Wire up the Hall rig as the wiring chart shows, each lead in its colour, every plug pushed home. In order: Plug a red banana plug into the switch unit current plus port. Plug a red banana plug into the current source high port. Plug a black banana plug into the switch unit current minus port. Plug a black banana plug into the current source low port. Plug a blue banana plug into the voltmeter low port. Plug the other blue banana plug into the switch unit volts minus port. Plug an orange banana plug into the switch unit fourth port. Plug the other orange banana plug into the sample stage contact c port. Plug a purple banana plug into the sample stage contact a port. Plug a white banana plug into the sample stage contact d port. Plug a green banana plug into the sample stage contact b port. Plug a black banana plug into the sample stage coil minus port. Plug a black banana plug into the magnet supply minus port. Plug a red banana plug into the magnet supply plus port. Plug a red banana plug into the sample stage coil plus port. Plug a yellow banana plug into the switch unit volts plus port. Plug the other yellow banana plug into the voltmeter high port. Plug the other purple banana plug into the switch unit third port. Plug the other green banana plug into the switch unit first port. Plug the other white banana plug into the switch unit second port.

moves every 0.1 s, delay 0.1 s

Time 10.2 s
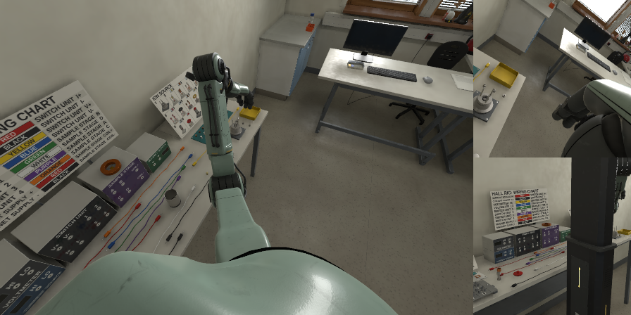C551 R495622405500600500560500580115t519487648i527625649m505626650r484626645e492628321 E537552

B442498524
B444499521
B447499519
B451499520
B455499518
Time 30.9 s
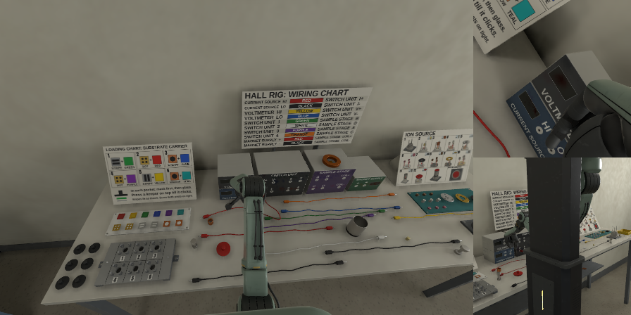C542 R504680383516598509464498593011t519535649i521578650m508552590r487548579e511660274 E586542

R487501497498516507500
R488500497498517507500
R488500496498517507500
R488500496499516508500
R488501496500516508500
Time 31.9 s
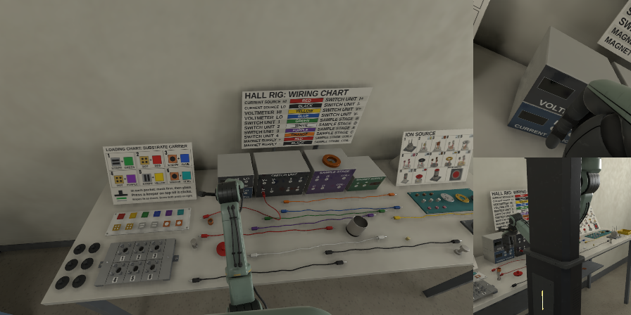C542 R489681379490599504528499596011t519535649i521578650m508552590r487548579e504662270 E586542

R487501495502517507500
R486501495503517507500
R486501495503516507500
R486501494503516506500
R486501494504517506500
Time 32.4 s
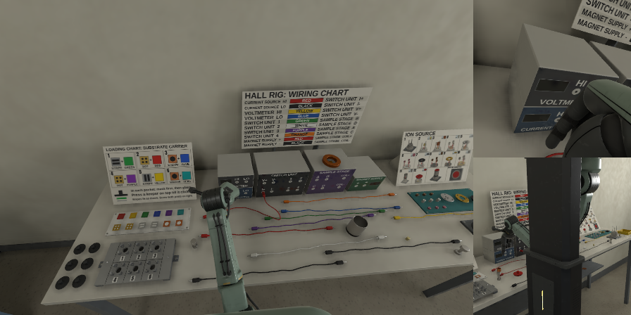C542 R482681377481597513554499584011t519535649i521578650m508552590r487548579e502663267 E586542

R485501494505517506500
R485502494505516506500
R485503494505516505500
R485503494505517505500
R484505494505517505500
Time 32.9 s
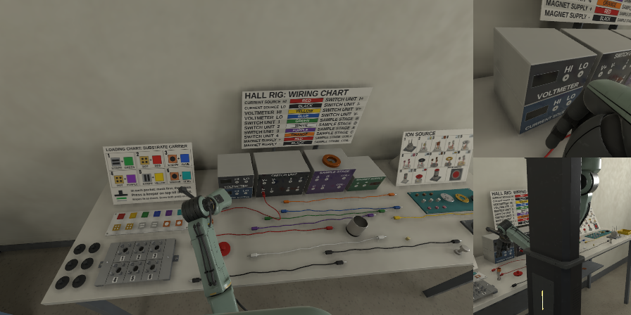C542 R474682375477593529578499563011t519535649i521578650m508552590r487548579e498664263 E586542

R483507494506516504500
R484512494506515503500
R485516495505514503500
R489520496504510502500
R494521498502506501500
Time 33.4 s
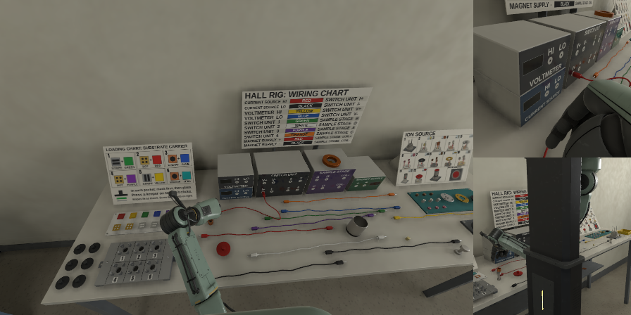C542 R465689372482587546593500536011t519535649i521578650m508552590r487548579e493664261 E586542

R498514499501503501500
hold
hold
hold
R500507500t500502500i500497500
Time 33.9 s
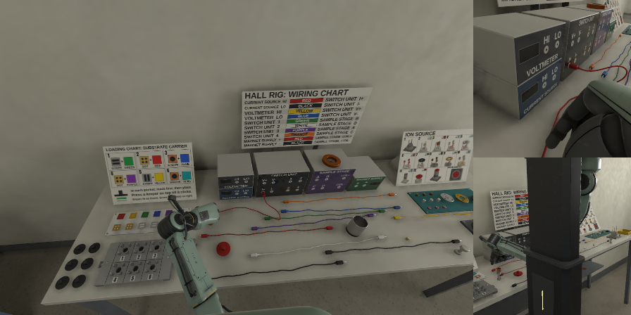C542 R464693372483586547594500534011t519535649i521578650m508552590r487548579e492664260 E586542

R499514500t500505500i500494500
R499517500t500505500i500493500
R500517500t500505500i501493500
R500515500t500504500
R500513500t500504500
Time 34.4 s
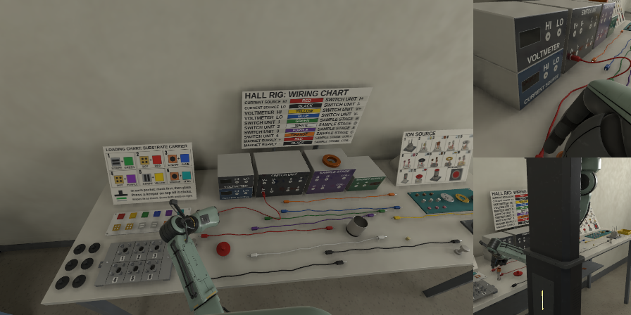C542 R464700372483586547594500534000t520541649i521569651m508552590r487548579e493664260 E586542

R500511500t500503499i500495499
R500508500t500507498i501491497m500500497r500500498
R500504499t500501500i500501500m500501500r500500501
R500502500499500500500m500500501r500500501
R497502507
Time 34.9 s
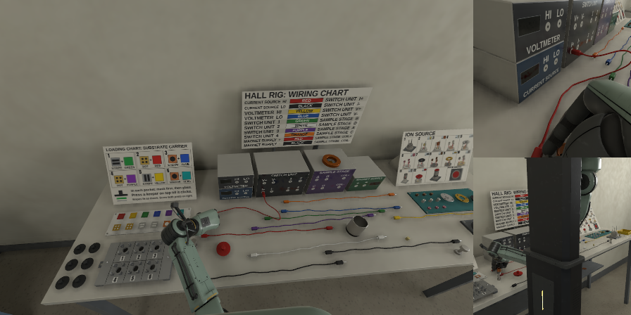C542 R464705372483586547594500534000t520545648i522566650m508553589r487548579e493664259 E586542

R495501515
R494500517
R494499516
R496495509
R499490503
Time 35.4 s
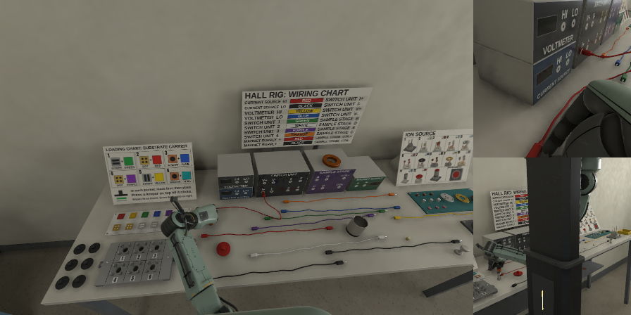C542 R462705379483587547594500534000t520545648i522568650m508552590r487548580e490662265 E586542

R500487500
R500487500
R500492500
hold
hold
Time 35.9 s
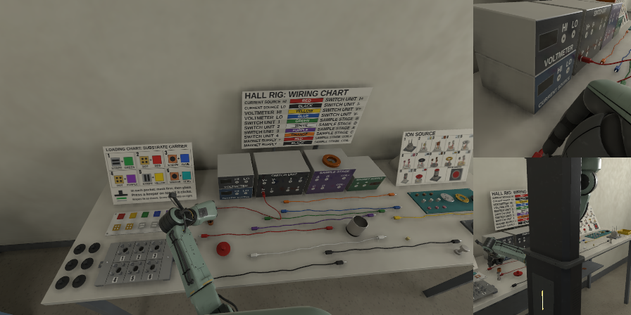C542 R461700380483587547594500534000t520545648i522568650m508552590r487548580e489661266 E586542

R501488500500498500500t500498500i500502500
R502475500500496500500t500494500i499505500
R504471501500491500500t500491500i499508500
R506474501500487500500t500492500i499507500
R507479502500484500500
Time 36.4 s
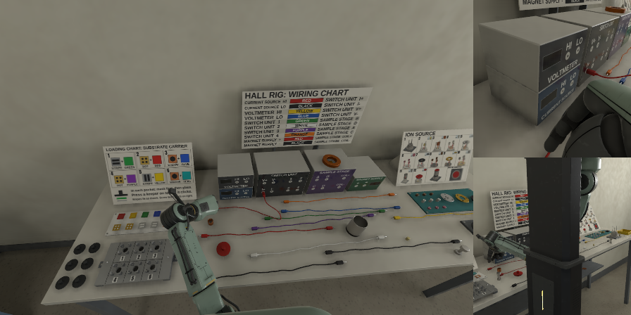C542 R463690380478587545590500543006t520538648i521574650m508552590r487548580e491662266 E586542

R507483502500482500500
R507487502500481500500
R507491502501481500500i500501500
R506493502501482501500
R506496502500482501500
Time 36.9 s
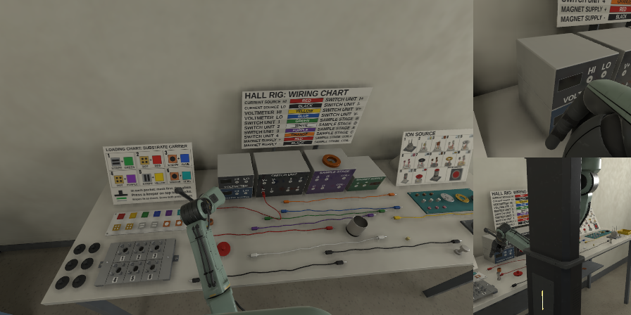C542 R466682381465587535570500571010t520535648i521576650m508552590r487548580e498664262 E586542

R507497502500481500500
R507498502500481500500
R506500502500482501500
R506503503500482501500
R506506503500481500500
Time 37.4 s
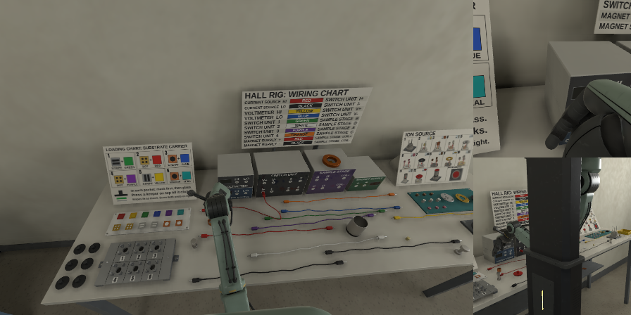C542 R468681381454587520541501591010t520535648i521577650m508552590r487548580e504665262 E586542

R506507503500481500500
R506510503500482501500
R506513502500482501500
R506517502500482500500
R505519503500483500500
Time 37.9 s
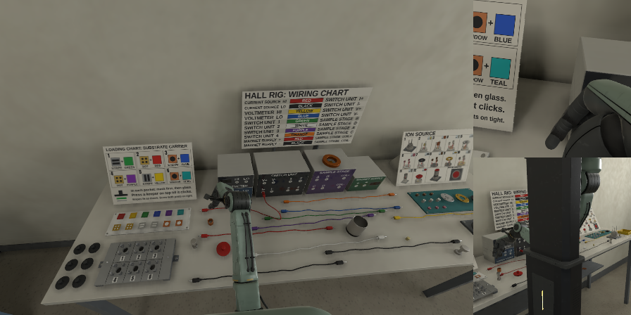C542 R471688382450587501503501600010t520535648i521577650m508552590r487548580e509663268 E586542

R505518502500486500500
R504515501500490500500
R502508500500495500500
hold
R500500500500500500500
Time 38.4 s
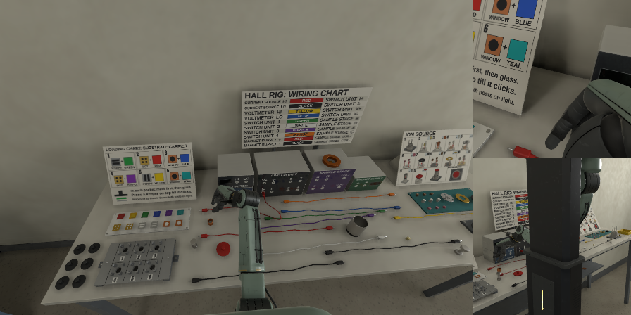C542 R473694382450587492487501599010t520535648i521577650m508552590r487548580e511661272 E586542

hold
hold
R492504504
R483509507
R479515508
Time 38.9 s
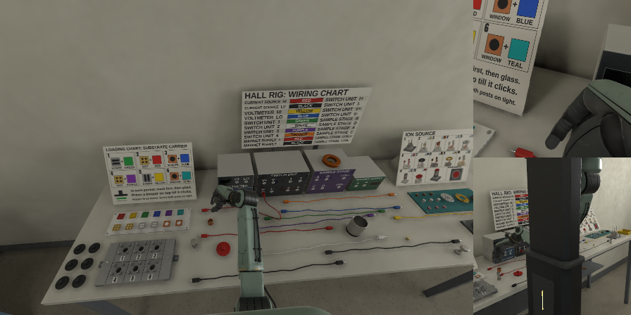C542 R470696383450586492487501599010t520535648i521577650m508552590r487548580e510661273 E586542

R479518507
R485518504500500500500
R492516501
R497512500
R498508499
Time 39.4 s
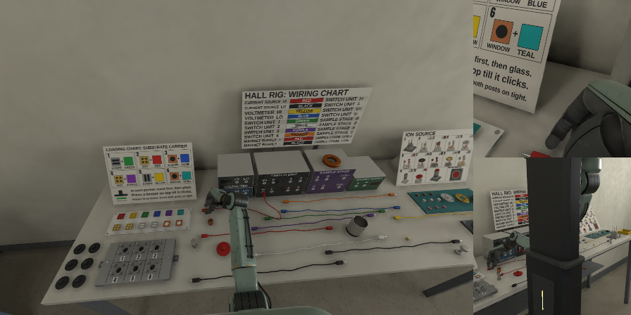C542 R463705386450586492486502599010t520535648i521577650m508552590r487548580e507660276 E586542

R499504499
hold
hold
Rt499503500i500496500
Rt499504500i500495500
Ri500494500
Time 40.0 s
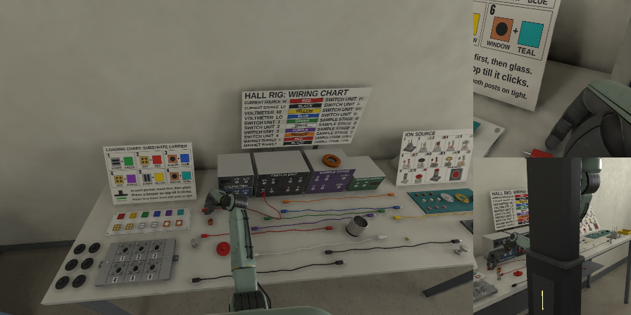C542 R462706386450586492486501599008t520536649i521574650m508552590r487548580e507660276 E586542

Rt499505500i500494500
Ri501494500
Rt499505500i501494500
Rt499502499i500498499
Rt499508497i501492497m500500498r500500499
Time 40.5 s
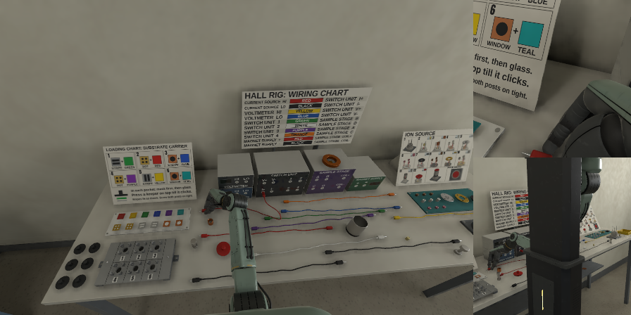C542 R462706386450586492487501599002t521539649i522568651m508552590r487548580e507660276 E586542

Rt500515495i502486494m500499496r500500496
Rt501519494i503483493
R501499500m500500496r500500496
R502493499i503484494m500500496r500500497
R504481498500502500500t500515495i502487495m500500496r500500497
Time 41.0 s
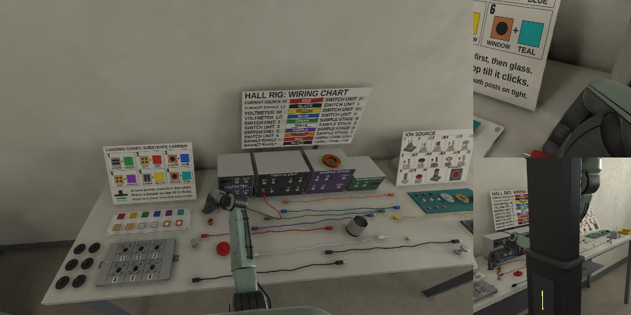C542 R463705386451587492487502599000t520540648i522566650m508552585r487548575e507660275 E586542

R506469496500504500500t500510497i501492497m500500496r500501497
R508459495500507500500t501509498i501492498m501500496r500501497
R508453495500510500500t502510498i502490497m501500496r500501497
R508450496500512500500t502512497i502487496r500501497
R508449497499515500500t502514496i502486495m500501498
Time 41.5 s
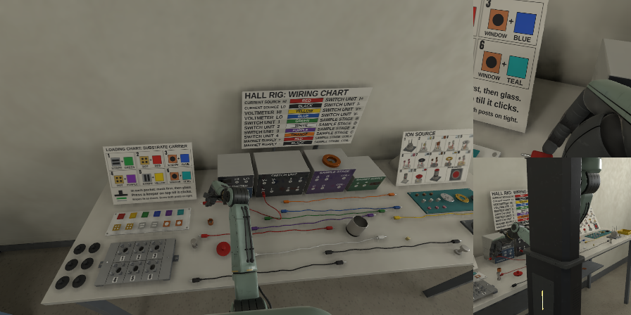C542 R467685384450587499500501600000t520540649i522567650m509552578r487550570e508661272 E586542

R509452496499517500500t502515495i503484494r500501498
R510457496500517499500t502517494i503482493m500502498r500502499
R510462496500517499500
R510467496499518500500
R512474497499518500500t503517495
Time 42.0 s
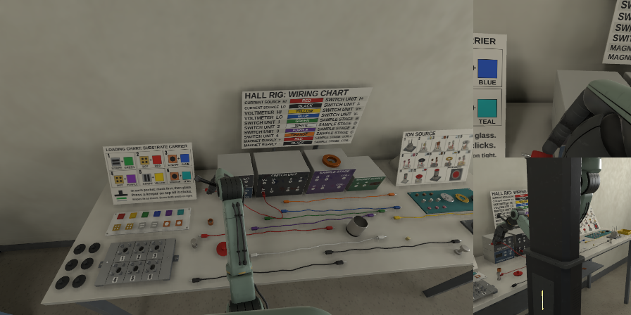C542 R472662382452587515532501595001t520541648i522567650m509554576r487552568e505661272 E586542

R513479497500518500500
R513483497500518500500
R513487496500517500500
R514491496499517499500
R515495497499518499500
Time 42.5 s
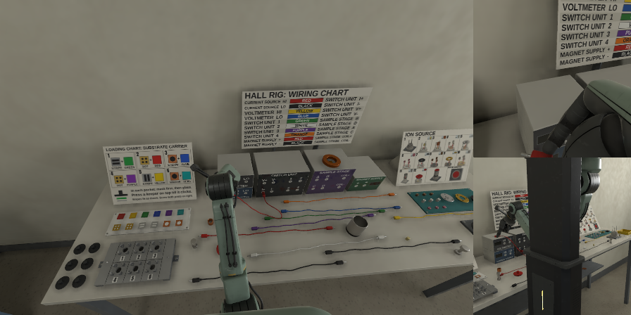C542 R481651381461586531564501577001t520541648i522567650m509554576r487552568e501660274 E586542

R515498497500518500500
R515501497500518500500
R515504497499518499500
R515508497499518499500
R515512498500518499500
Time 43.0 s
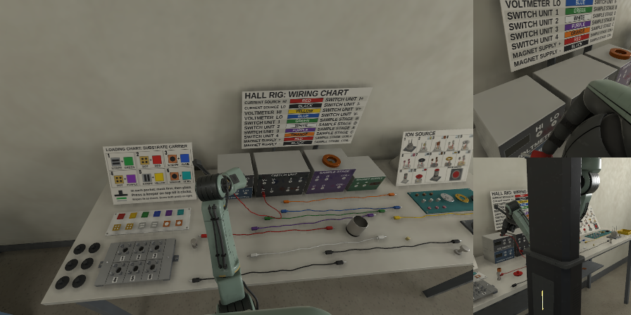C542 R489652380472586542584501554001t520541648i522567650m509554576r487552568e499660274 E586542

R515517498500518499500
R514524498500518500500t503514496i503485495r500500499
R514532499500518500500t502509498i501491497
R513540501500517500500t502507498i501493497
R511546503499515500500
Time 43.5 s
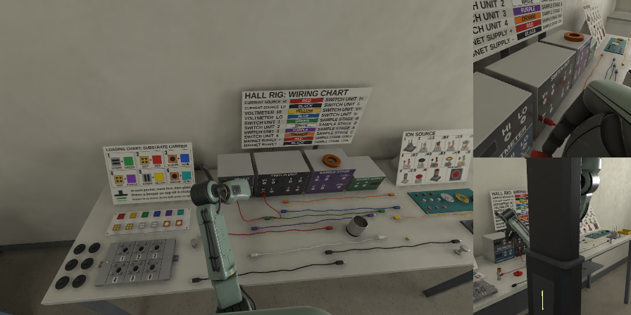C542 R498668380489586549598501519001t521540649i522567650m509554576r487552567e499661270 E586542

R508549506499512499500t501509497i501491497
R505550510500508499500t501510497i501489497
R502545514500505500500t501512497i502487496
R501536518500503500500t501513496i502486495
R499524519t502516495i503484494
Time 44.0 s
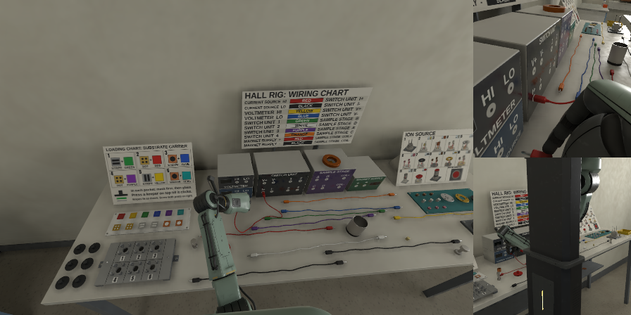C542 R501691385497587549600501505001t521540649i522567650m509554576r487552567e498661271 E586542

R499512516t502517494i503483493
R499504511
hold
Rt501512497i502488496
Rt501507499i501493498
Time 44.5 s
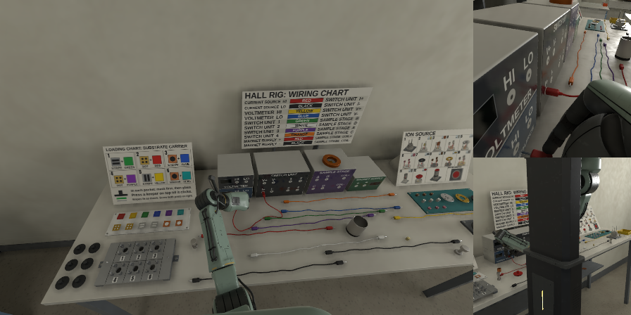C542 R501696391497587550600501505001t521541648i522567650m509554576r487552567e497659276 E586542

Rt501507498
R500500501
R501500502
R501499502
R501499502
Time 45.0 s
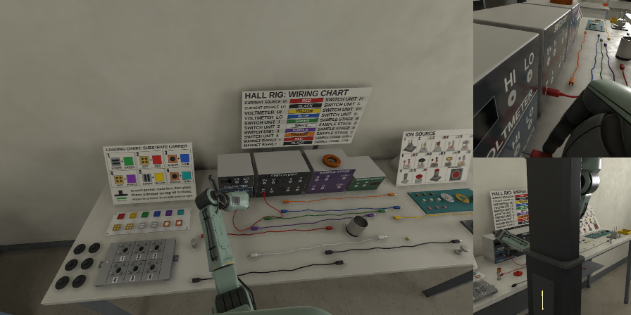C542 R501696392497587550600501505002t521540648i522568650m509554576r487552567e497658276 E586542

R501500502
R500500504
R500500505
R500500505
R500500503
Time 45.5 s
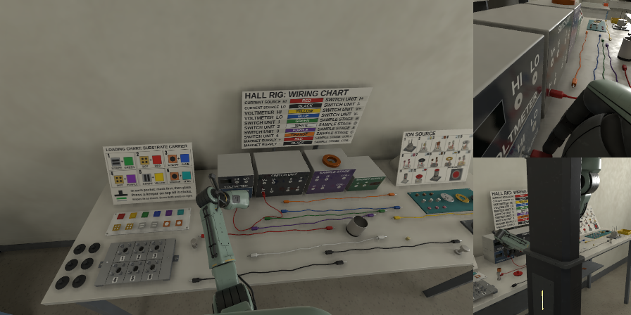C542 R501696394497587550600501505002t521540648i522568650m509554576r487552567e497658278 E586542

hold
Rt501508498i501491497
Rt501507498i501492497
hold
R499500502501501500500t502512497i502487496m499500501r500499501
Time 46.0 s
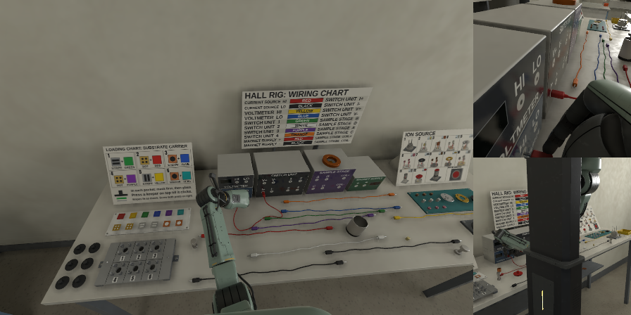C542 R501696394497587550600501505002t521540648i522567650m509554576r487552567e497657279 E586542

R499500504t502517495i503483494
R499500506501501500500t503519494i504481493
R498500507t503523492i504477490
R498501507t504526490i504473487r500501500
R498501506t506529489i503469485m500500499
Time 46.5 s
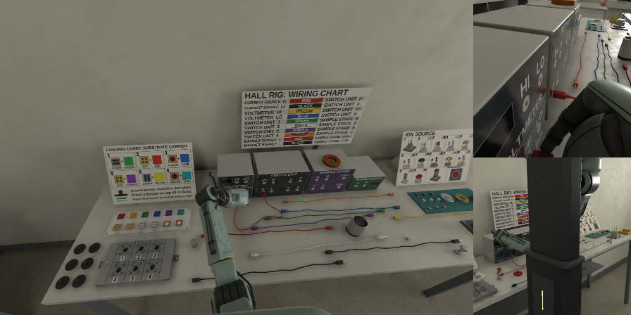C542 R501696396498586551600501503000t519542648i526567651m508554576r487551568e496656280 E586542

R497500507t507532486i503467482
R496501507t509536483i506464480
R497502507t510536484
R497502507i507464481
R498501506t510535484
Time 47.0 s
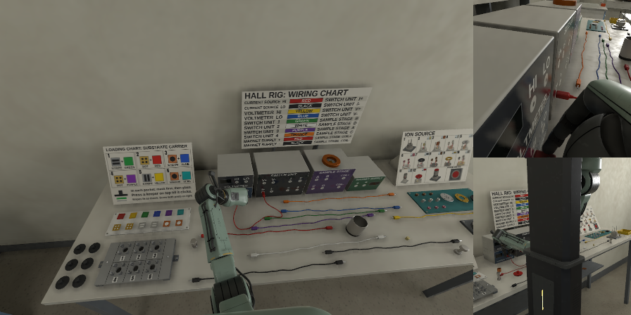C542 R500696398498586551600501503000t517542648i522567650m508554576r487552568e496655282 E586542

hold
hold
R499501503t505519494i503481492
R499500501t500499500i500499500
R500500500500500500500i500501500
R501498499
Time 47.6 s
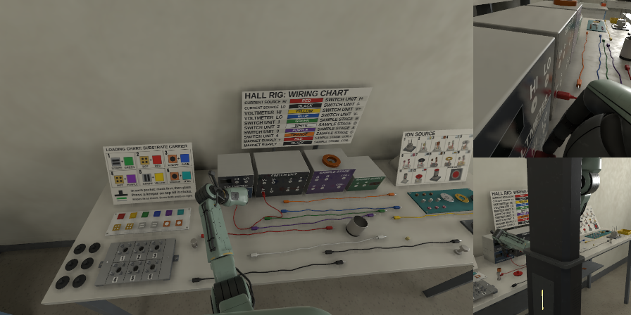C542 R500696398498586551600501503002t517541648i521569651m508554576r487552568e496655282 E586542

R501489495t501500500
R503477489t501500500i500500499
R509468481498497500500t500496500i499506500m500500502r500499502
R516465474495494499500t501494500i499508500r500498506
R526472472493490499500t501496500m500498508r500497508
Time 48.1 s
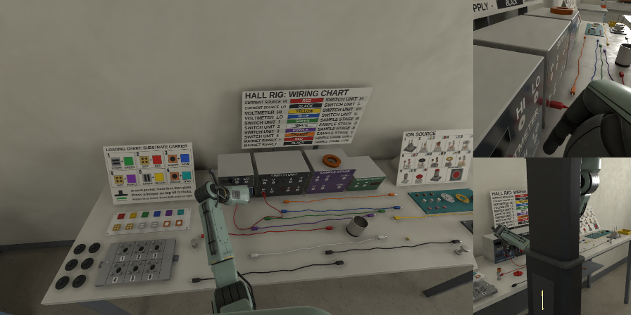C542 R502687393497587550600501505004t517539648i522570650m508554576r487552568e497657278 E586542

R533484472490487498500t502499500m500496507r500498508
R536493475489486497500m500499508
R535497478489486497500t501500501m500501506r500500503
R533500480489485496500
R532501481489485496500r500500501
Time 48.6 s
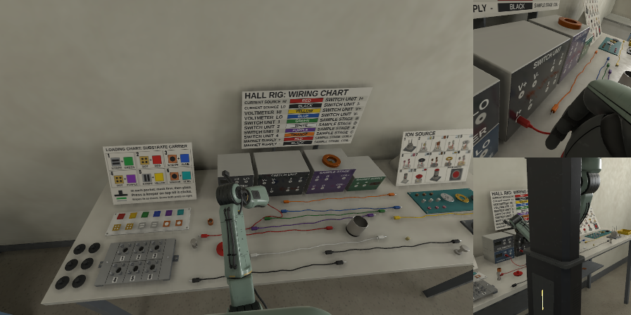C542 R518679378491594533596500528010t519535648i521576650m508552587r487549578e506662269 E586542

R531502482490486495500m500500501
R529502483491486494500m500500501
R528502483491485494500
R528502482490485494500
R528502483491486493500
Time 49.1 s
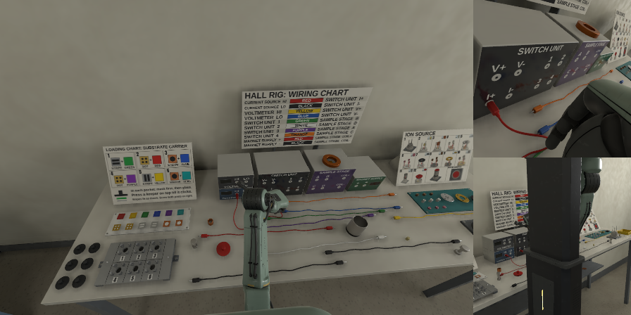C542 R537680366494599510582499557010t519535649i521576650m508552589r487549579e514665264 E586542

R527501484492486492500
R527502483492486492500
R527502482492485492500
R527502482493485491500
R527502483494486490500
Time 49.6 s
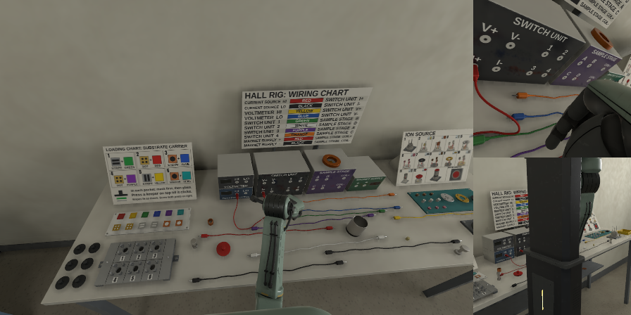C542 R553681356509599495563499577010t519535649i521576650m508552589r487549579e518666259 E586542

R527502482494486490500
R527501482495486490500
R527502481496486490500
R527502480496486490500
R528502480496485489500
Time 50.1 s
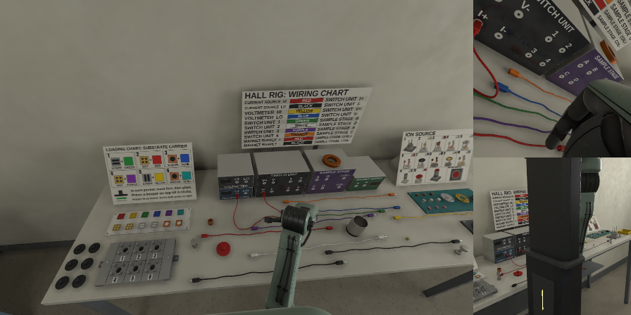C542 R567682347527596490542497591010t519535649i521576650m508552589r487549579e519668252 E586542

R528502480497485489500
R529503478497486489500
R530503478498486489500
R531505478499486489500
R531507477500486489500
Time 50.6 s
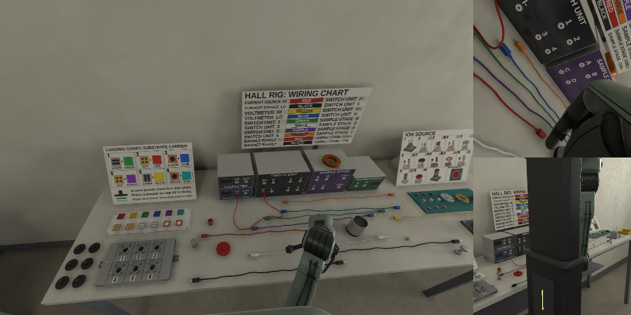C542 R584683336548588496515497599010t519535649i521576650m508552589r487549579e518669241 E586542

R531512477500486489500
R529519479500488489500
R520524485500492493500
R510523492500496496500
R503515497
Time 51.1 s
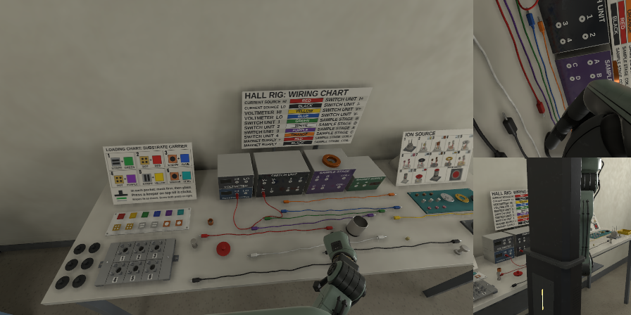C542 R600691325562578509491496600010t519535649i521576650m508552589r487549579e513670233 E586542

hold
R500500500500500500500
hold
hold
R500511500
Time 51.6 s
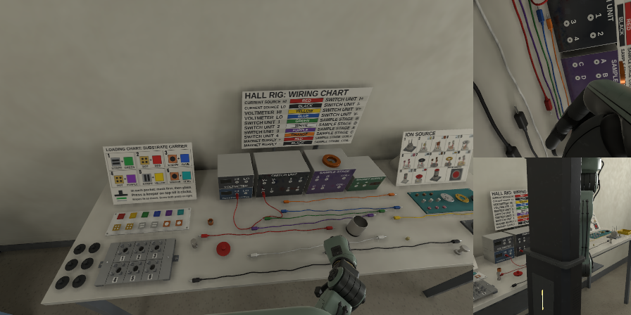C542 R601694324563577509489496599010t519535649i521576650m508552589r487549579e512670231 E586542

R500521500
R500524500
R500522500
R499516500
R499510500
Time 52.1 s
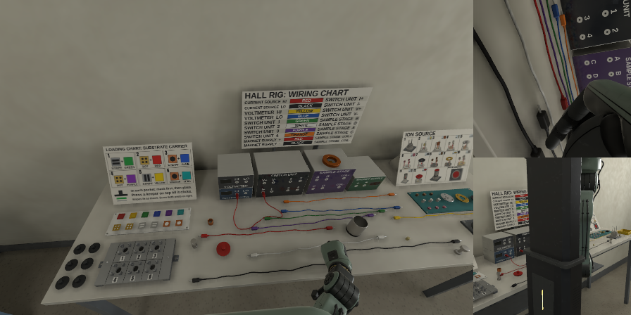C542 R601705324563577509490497599010t519535649i521576650m508552589r487549579e510670230 E586542

R500505500500499500500
hold
Rt502500500
Ri500501500
Rt502503500i500499500
Rt501506500i500496500
hold
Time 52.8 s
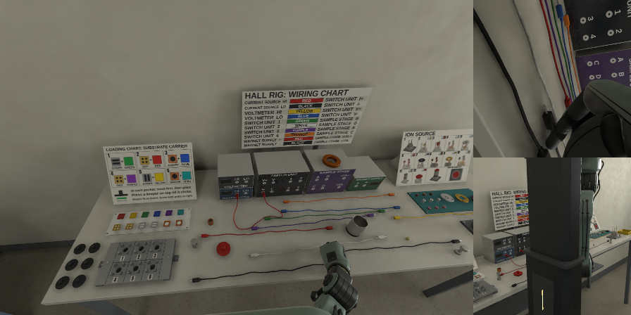C542 R601706325564577510489497599010t518536649i521576650m508552589r487549579e510670230 E586542

Rt502506500i501495500
R500502500500500500500t502505500i501494500
Rt501505500i501494500
Rt501505500i501493500
R501503499t501504499i501493498
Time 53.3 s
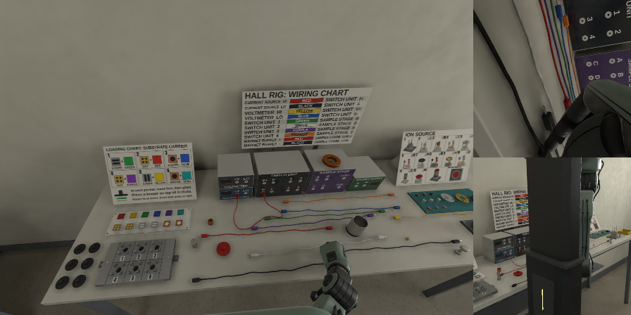C542 R601706325564576510489496599001t519543649i521573651m508552589r487549579e510670230 E586542

Rt502511496i502487495m500500497r500500497
Rt502517493i503481492m500500496
R500502499t502518493m500500496r500500496
R498497499i503480493m500500496r500500497
R496489500499499500500t503517494m500500496r500500497
